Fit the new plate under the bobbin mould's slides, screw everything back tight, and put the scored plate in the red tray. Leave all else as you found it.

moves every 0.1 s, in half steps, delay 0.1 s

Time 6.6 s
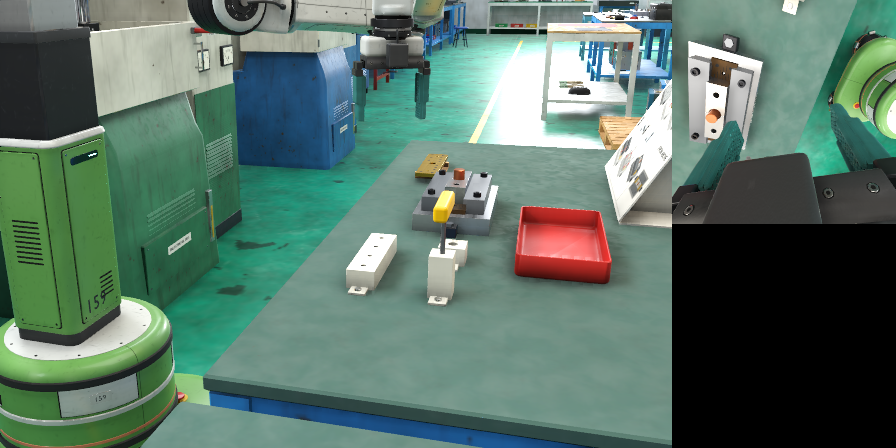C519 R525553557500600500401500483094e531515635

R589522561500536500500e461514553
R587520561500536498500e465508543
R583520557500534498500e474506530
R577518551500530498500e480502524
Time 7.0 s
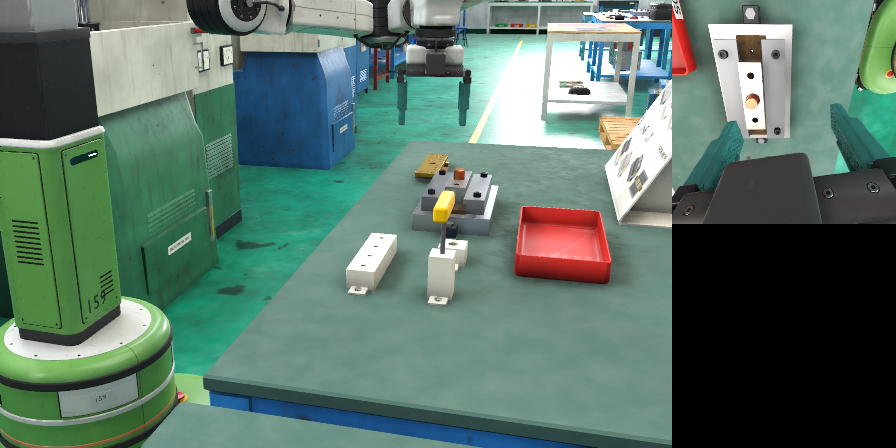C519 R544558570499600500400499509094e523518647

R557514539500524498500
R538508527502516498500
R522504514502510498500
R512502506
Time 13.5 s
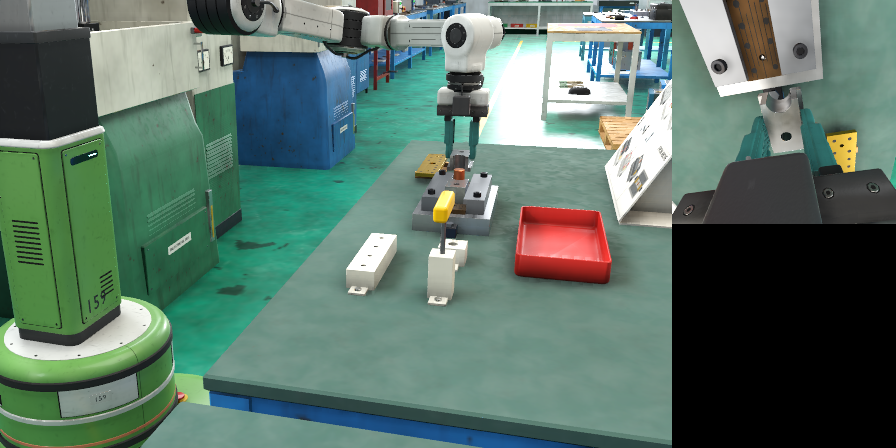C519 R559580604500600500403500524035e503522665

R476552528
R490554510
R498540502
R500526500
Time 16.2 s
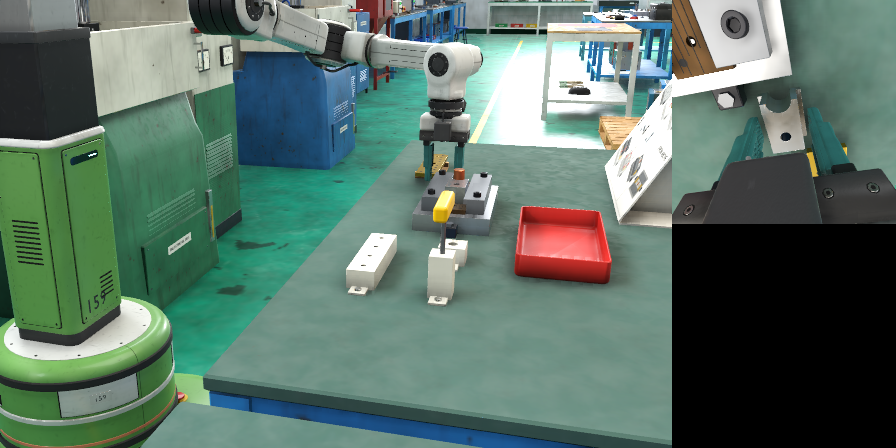C519 R553594611500600500403500525049e493530668

R500432484e518460500
R501422466
R501432438
R499452414
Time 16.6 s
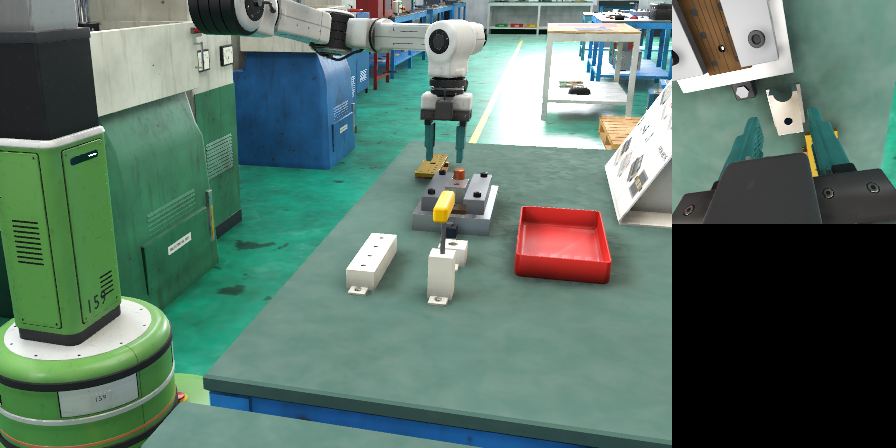C519 R553584609500600500403500525049e497523668

R500472400
R500486396e575492443
R500496392e575496435
R500498394e571500431
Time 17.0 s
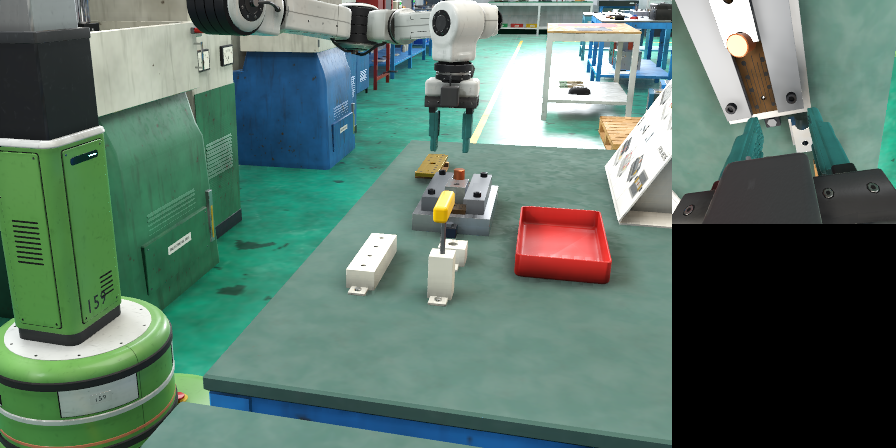C519 R553574587500600500403500525049e511520658

R500500400
R501506412
R501520440
R498530470
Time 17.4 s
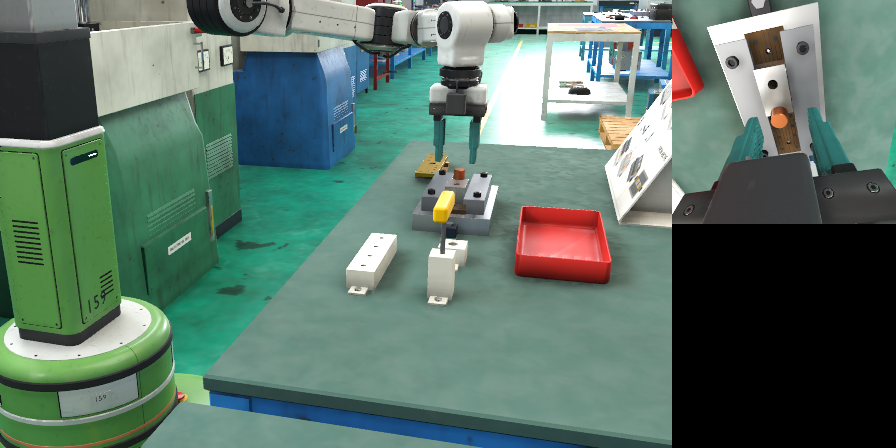C519 R553574568500600500403500525049e525521643

R500522490
R500508496
hold
hold
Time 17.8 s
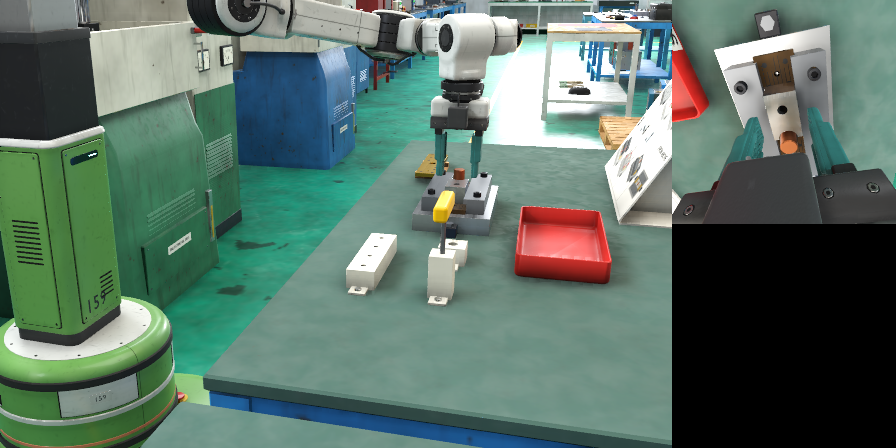C519 R553579562500600500403500525049e527524640

R500510502
R500522502
R500528502
R500524502
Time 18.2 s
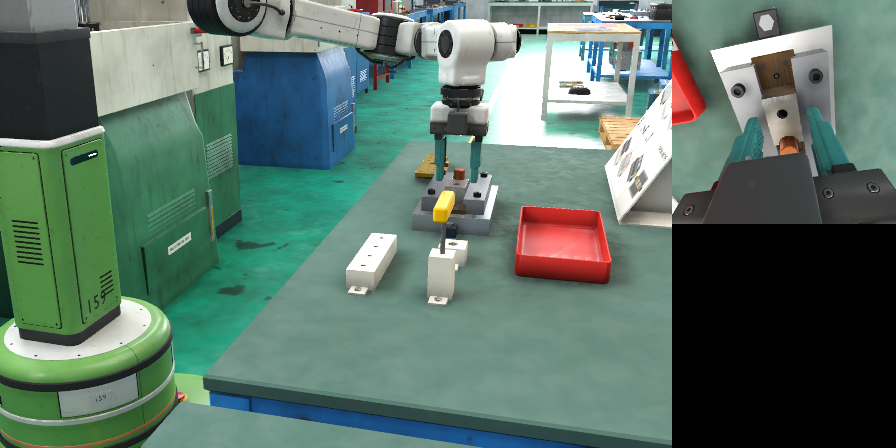C519 R553582562500600500403500525049e526525640

R500514500
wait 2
R500498500500500500460
R500498500500500500460
R500500500500500500460
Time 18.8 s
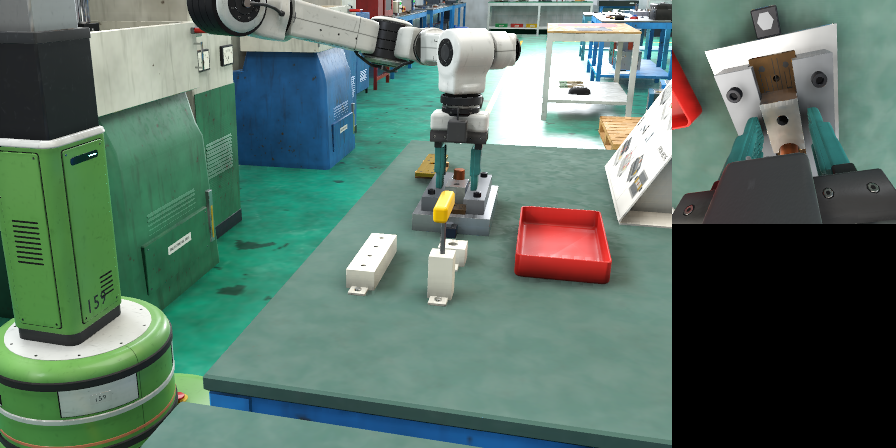C519 R553585562500600500403500525049e526527640

hold
R500500500500500500461
hold
hold
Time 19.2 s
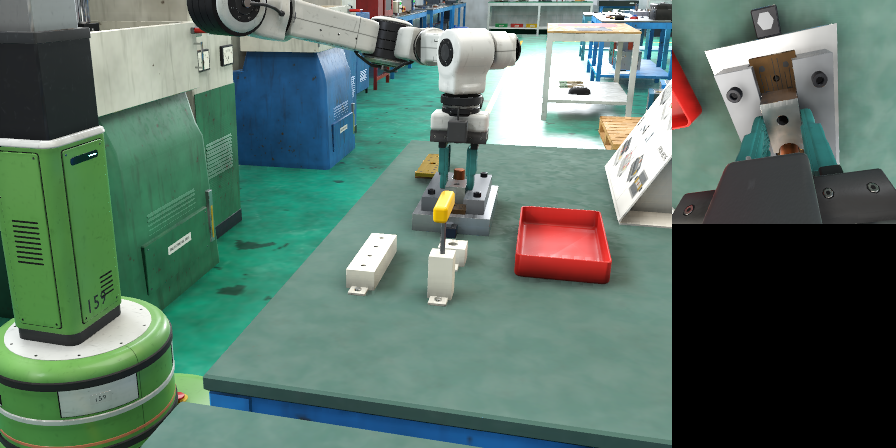C519 R553585562500600500403500525035e526527640

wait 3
R496498490
R494498480e512494482
R493498468
R491498462
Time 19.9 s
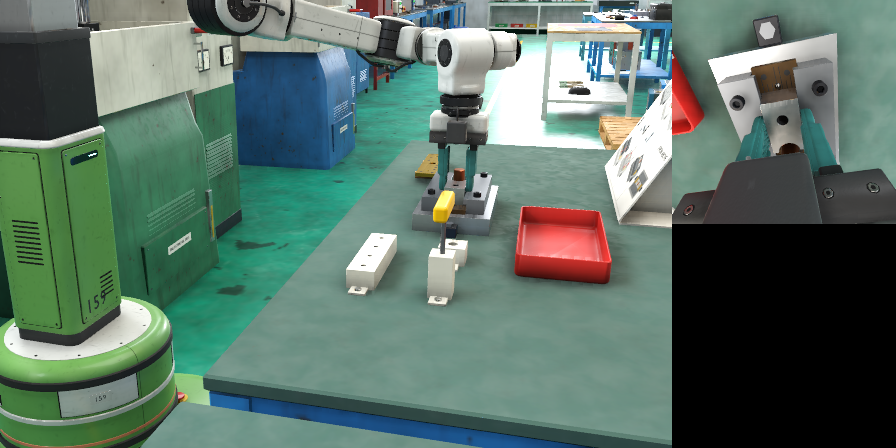C519 R552585559500600500403500525035e527527639

R487498454
R487496446
R485496442
R485498442
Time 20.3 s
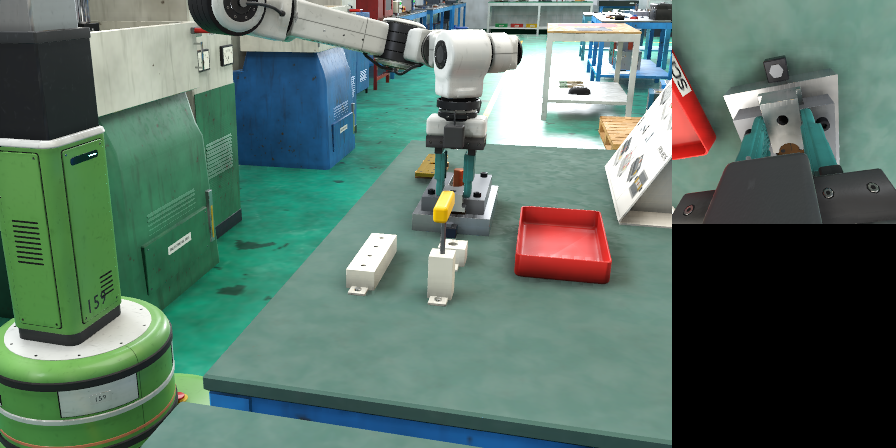C519 R550585549500600500403500525035e531528631

R487496450e521496456
R489496460
R494496476
hold
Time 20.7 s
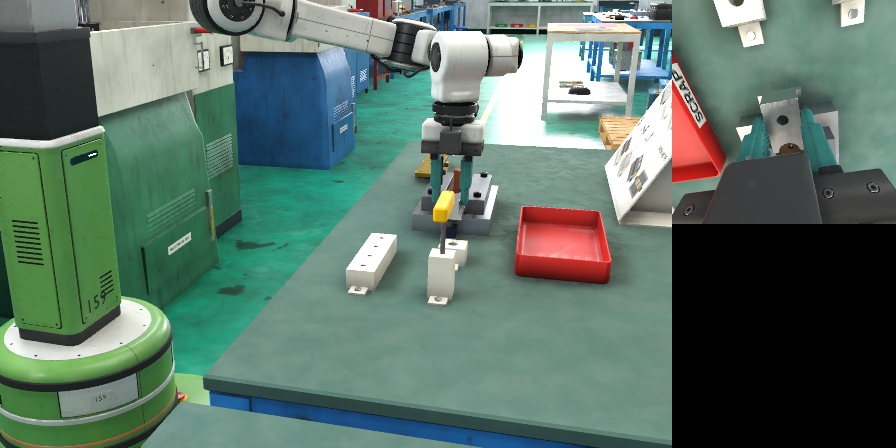C519 R547585539500600500403500525035e535528621

R500496500
hold
R498494500
R498478500
R496458500
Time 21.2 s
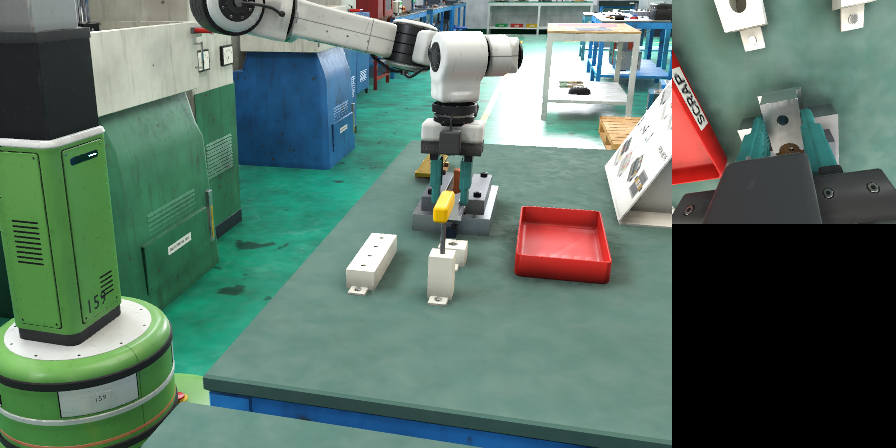C519 R547584538499600500403500525035e536528620

R476452498
R452460491
R436496489
R432536489e498524490
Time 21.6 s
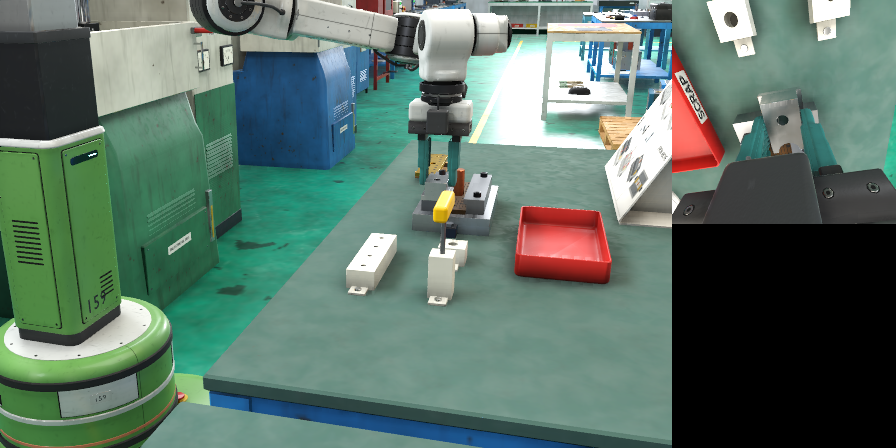C519 R540576537500600500403500525035e537525620

R444560491e494534492
R464562495500500500500e492534494
R484550498
R494536500
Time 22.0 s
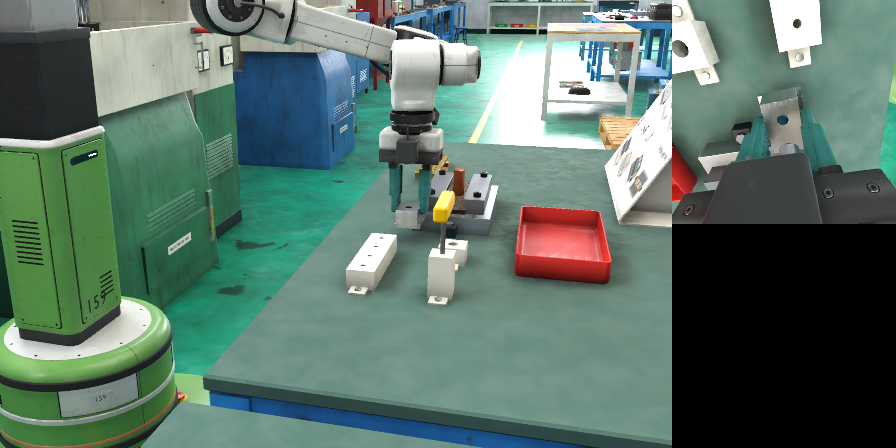C519 R530588536500600500403500525035e536531618

R498522500
R500514500
R500506500
hold
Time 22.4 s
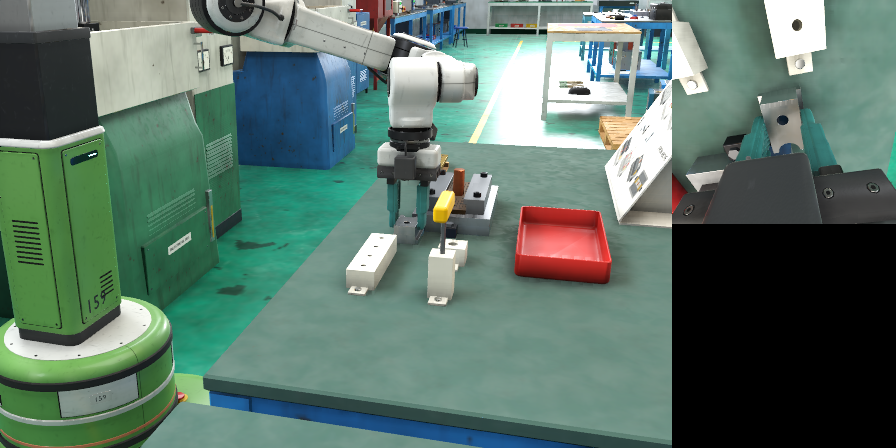C519 R530594536500600500403500525035e534535618

hold
R500500500500500500514
hold
hold
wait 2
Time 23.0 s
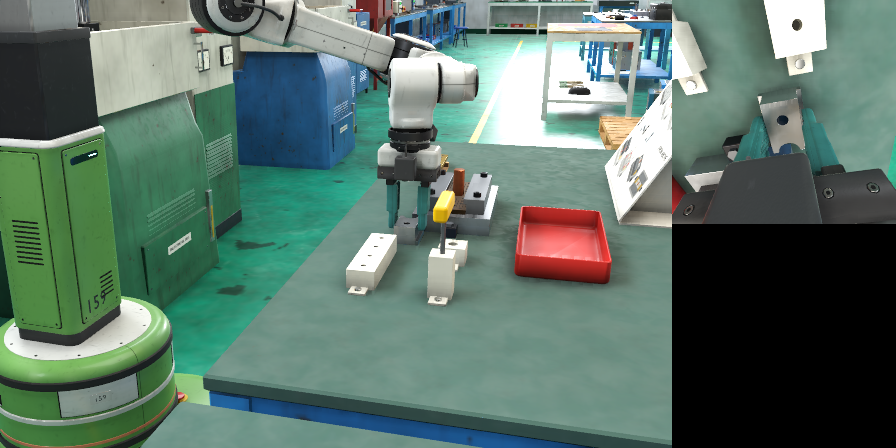C519 R530594536500600500403500525042e534535619

hold
hold
hold
R500480500
R502458502
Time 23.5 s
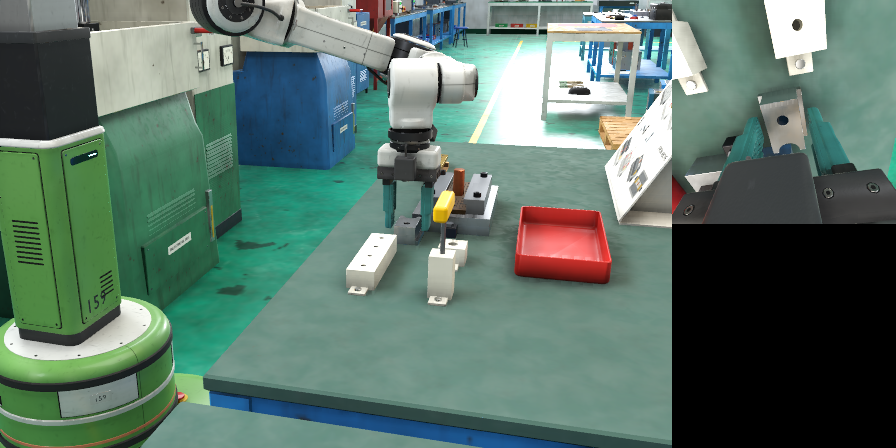C519 R530594536500600500403500525049e534535619

R506440510
R514430520502500500485
R527428536
R539436553500500500500e489454550
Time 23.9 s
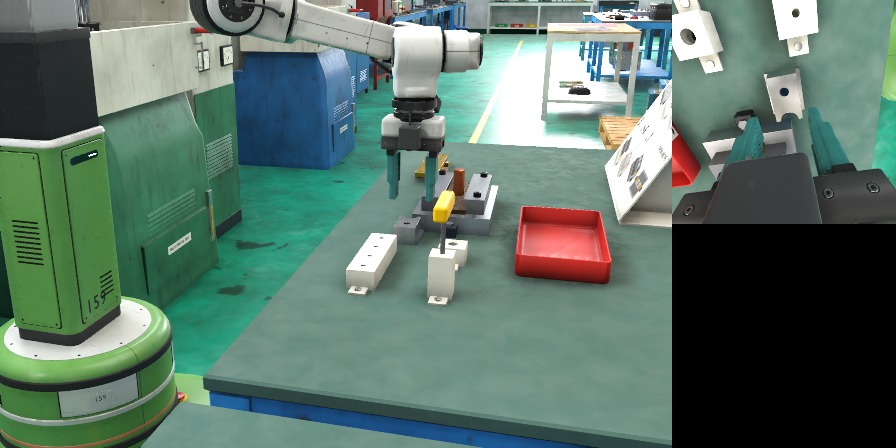C519 R531583538500600500403500525049e536529620

R549456567
R555472575
R557482577
R555486577
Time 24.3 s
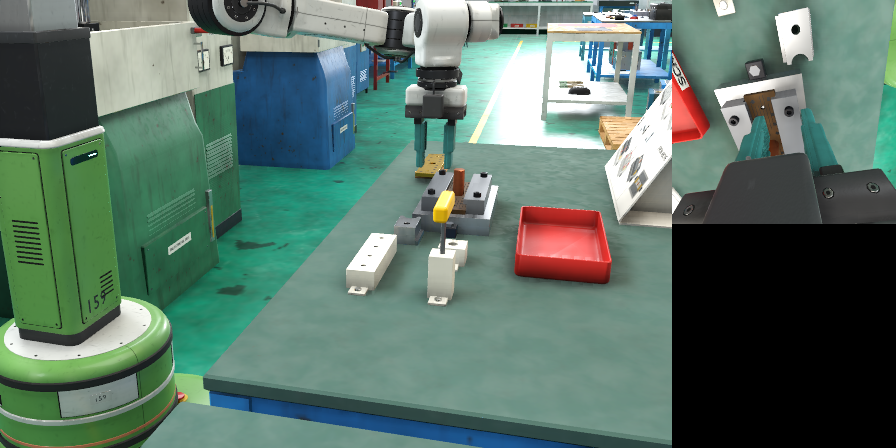C519 R543572553500600500403500525034e531522633

R553492571e469486549
R545500563e473488540
R529516540
R516526520
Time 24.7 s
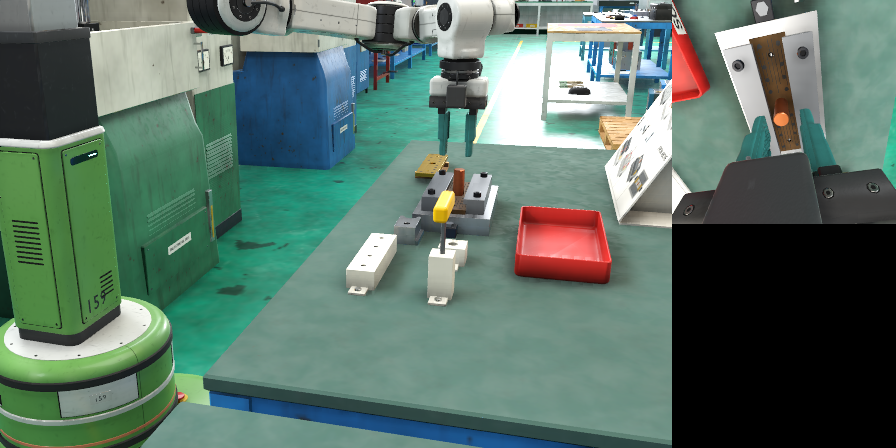C519 R554571568500600500403500525034e525520644

R506520506
hold
R500500500
hold
R500502500
R500510500
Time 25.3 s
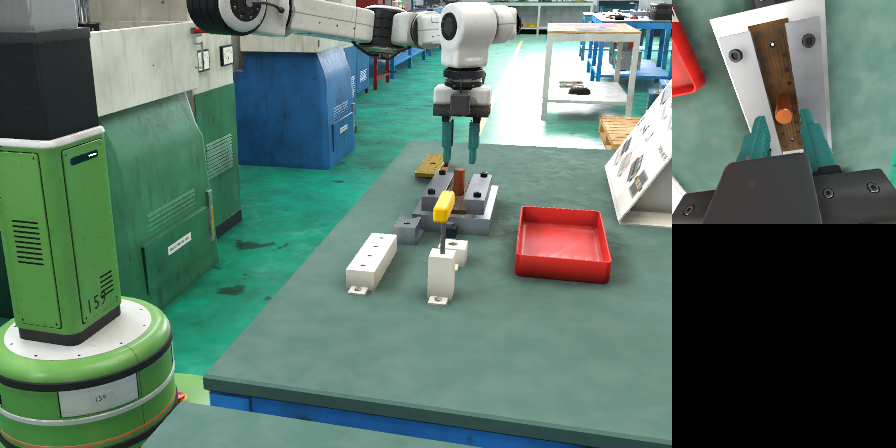C519 R555575569500600500403500525034e523522645

R500522500
R498526500
R498526500
R500526500
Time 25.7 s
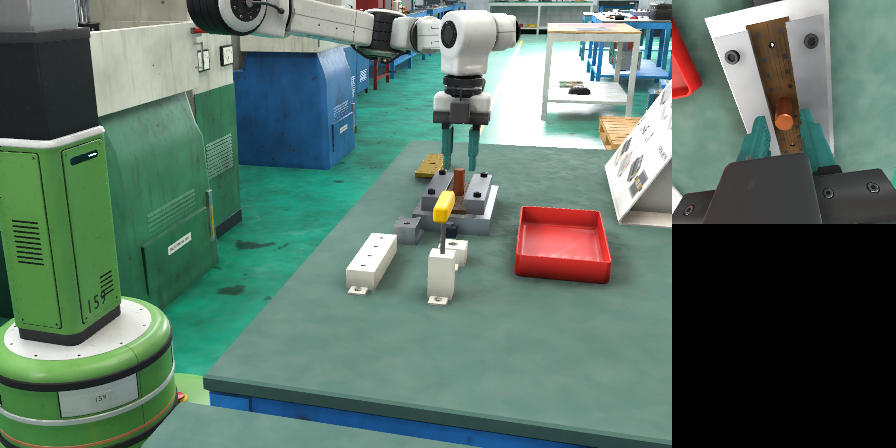C519 R555579569500600500403500525034e523524645

R500524500
R500514498
hold
hold
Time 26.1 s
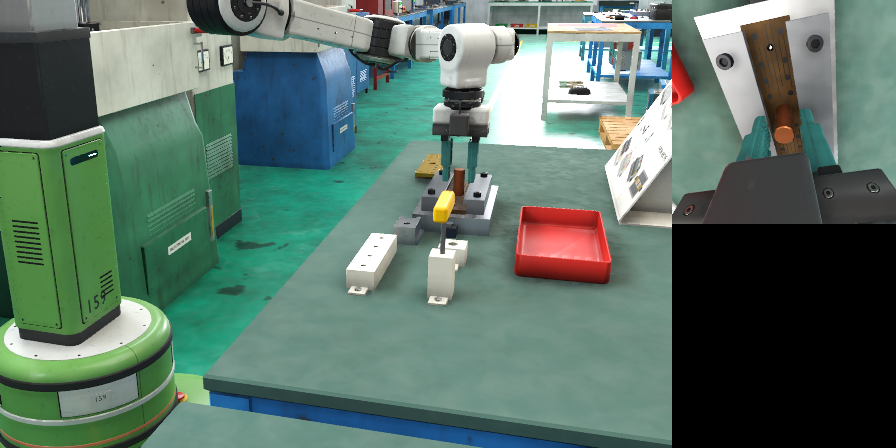C519 R555584569500600500403500525034e522527645

R498498500500500500466
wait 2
R500500502
hold
R500500500
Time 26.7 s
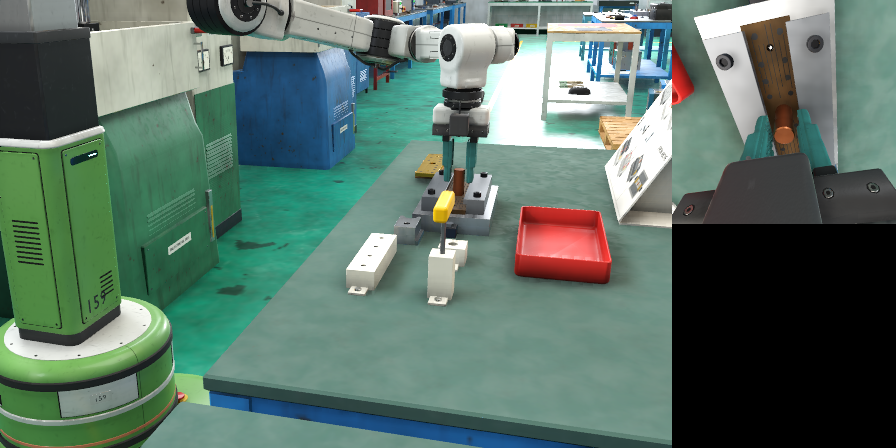C519 R555584569500600500403500525024e522527645

hold
hold
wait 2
R500492500
R500484500
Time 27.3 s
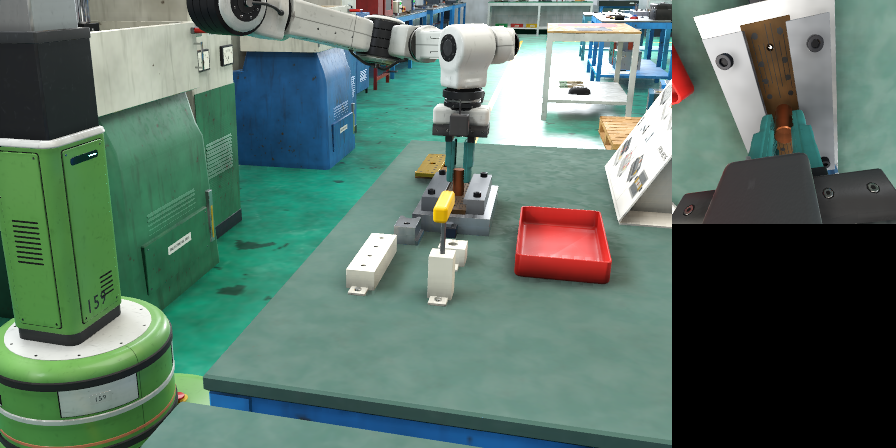C519 R555583569500600500403500525019e522527645

R500476500
R500472498
R500466498
R498468500e504476502
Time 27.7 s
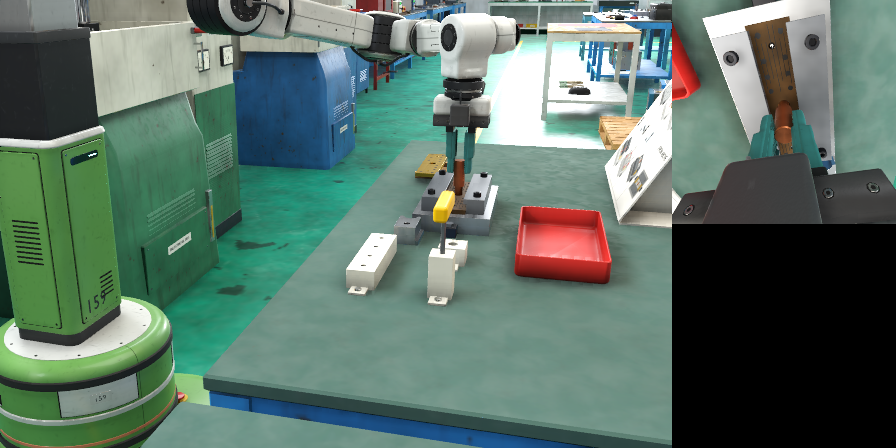C519 R555578569500600500403500525019e523525645

R498480502
R500492500
hold
hold
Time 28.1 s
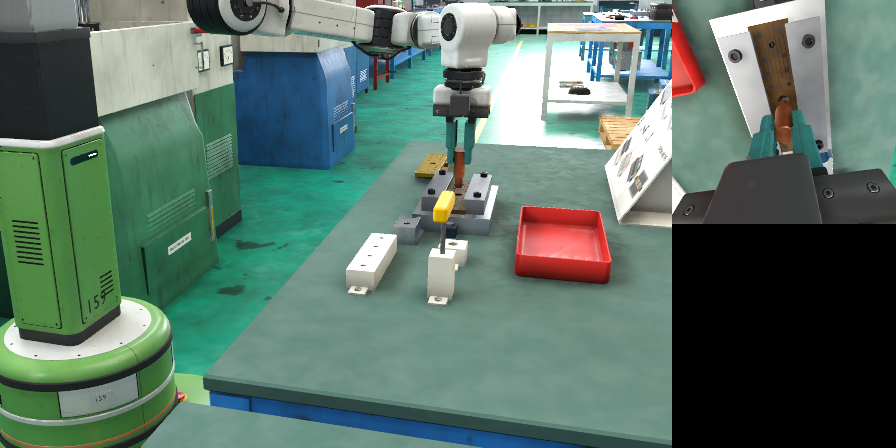C519 R555575569500600500403500525019e523522645

R498482490
R496468476
R491476446
R485494418
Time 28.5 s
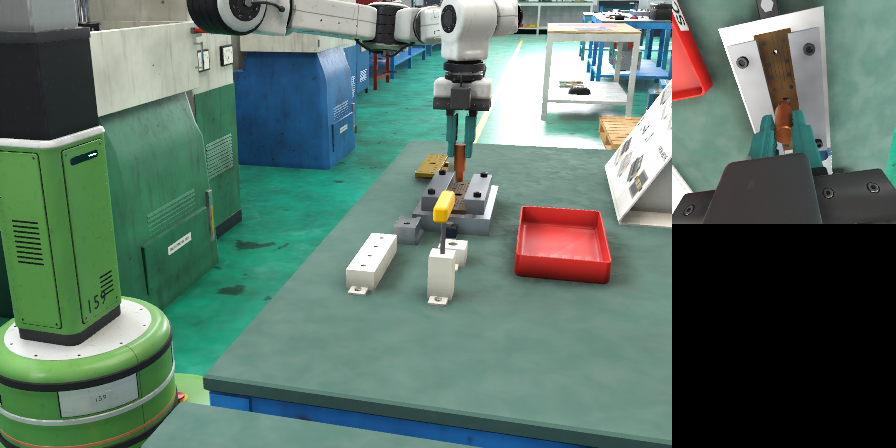C519 R555572567500600500403500525019e525520643

R484504400e549502419
R484506394e547500413
R482506392e544500407
R482506392
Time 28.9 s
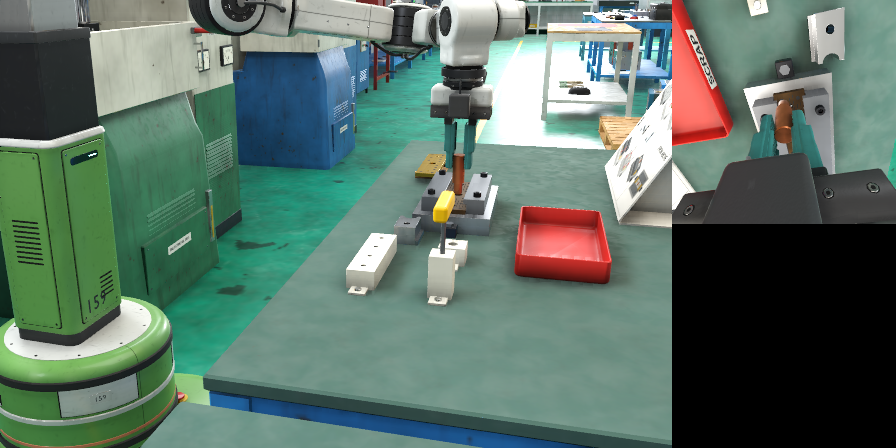C519 R551572544500600500403500525019e535520627

R482508394
R482508394
R484510400e518504406
R485514412e511500416
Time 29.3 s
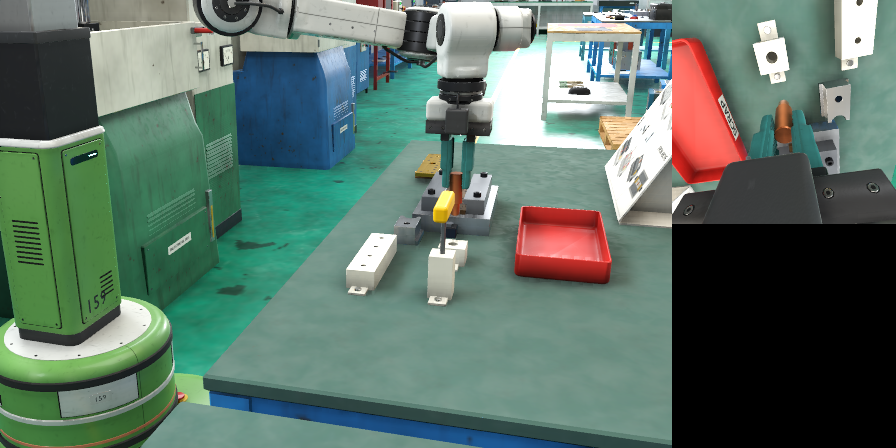C519 R547574521500600500403500525019e541522605

R491522444
R496526474
R500522492
R498512496
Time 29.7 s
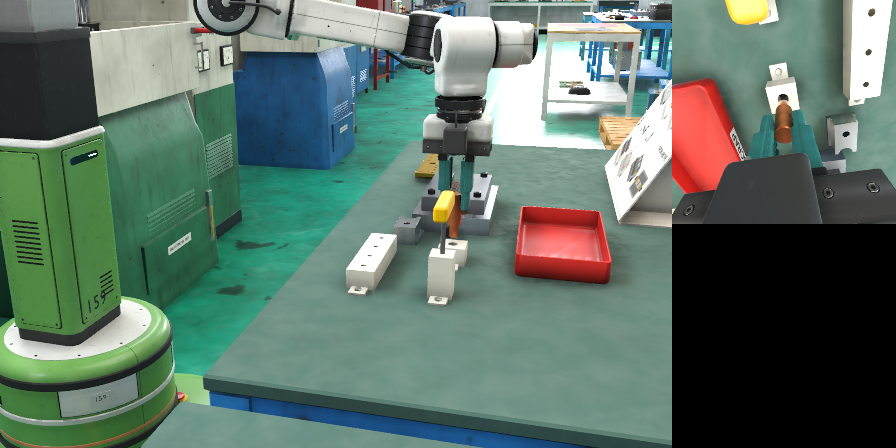C519 R545578511500600500403500525019e543523593

R498504498
hold
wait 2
R500498502
R500500502
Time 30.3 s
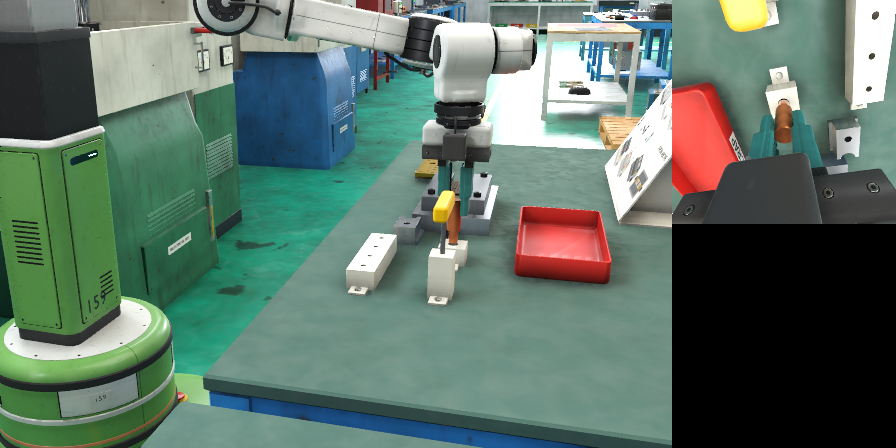C519 R545580510500600500403500525019e542524592

R500506502
R500512500
R500516500
R500516500
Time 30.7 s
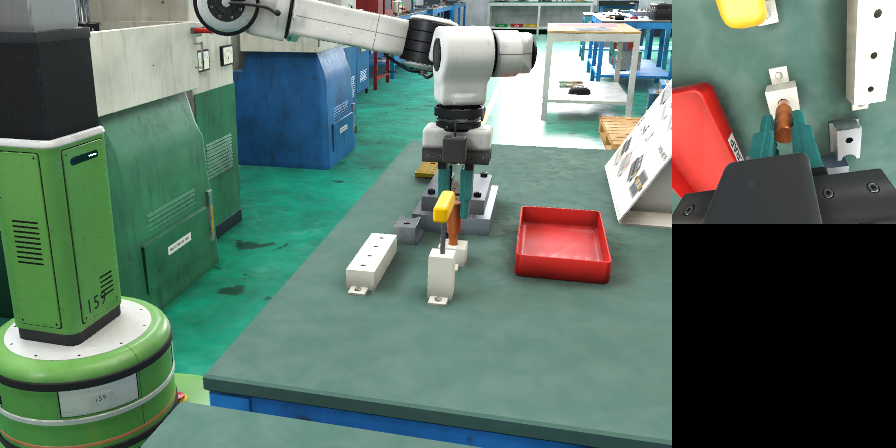C519 R545581510500600500403500525019e542525593

R500516500
R500514500
R500508500
R500502500
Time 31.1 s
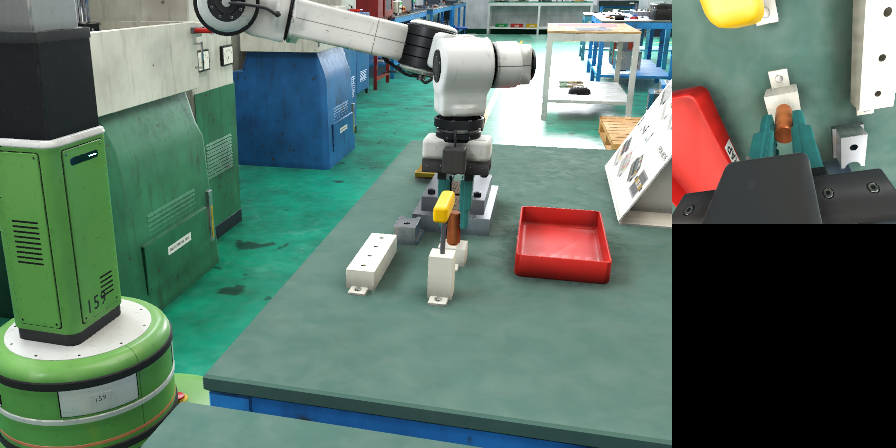C519 R545586510500600500403500525019e542527593

hold
hold
R500500500500500500515
hold
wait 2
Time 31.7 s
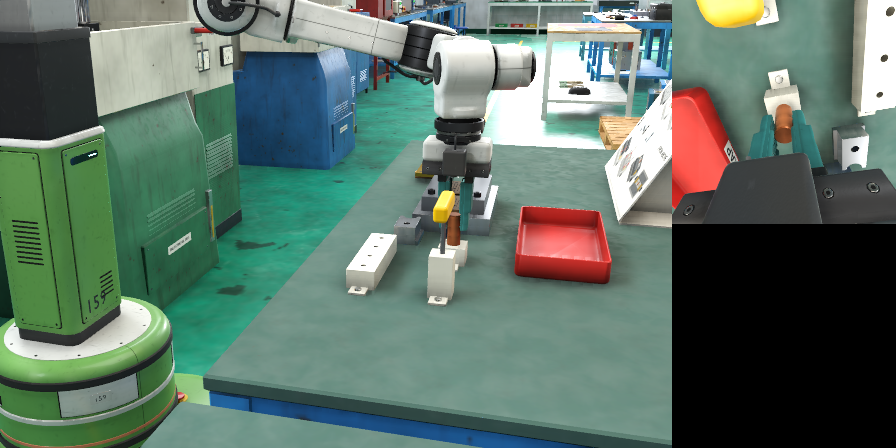C519 R545586510500600500403500525019e542528593

hold
hold
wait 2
R498478500500486500500
R498458500500470500500
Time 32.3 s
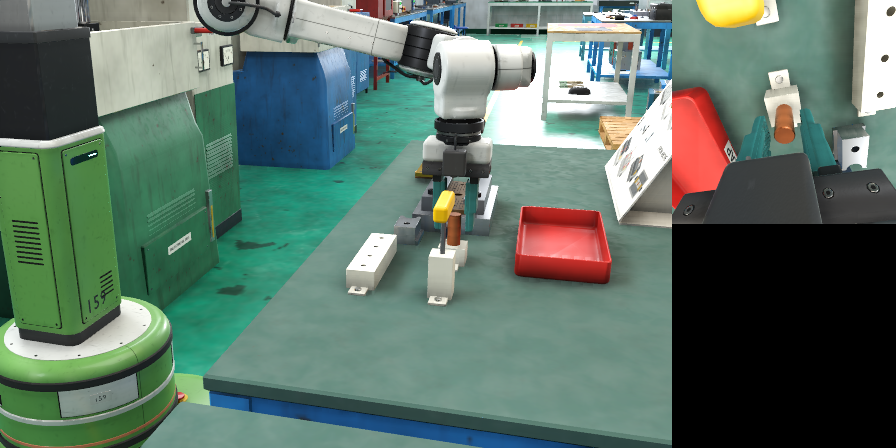C519 R545586510500600500403500525034e542528593

R500450498500464500500e506474498
R500452496500462500500
R498454492500462500500
R496458488500462500500
